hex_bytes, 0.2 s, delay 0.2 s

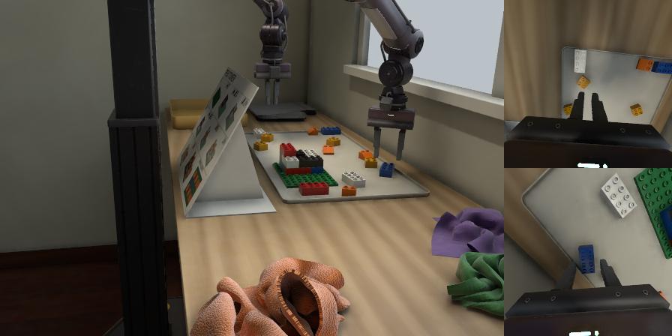R 353 336 1234, -1 100 0, -93 -1 36, 45. L 65 258 1601, 0 100 0, 98 0 17, 13. Base. Camera 394, 0 29 96, 100 -1 0

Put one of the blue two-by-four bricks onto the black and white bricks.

7FD7F87FD800800800962800800800800800800E09800800800
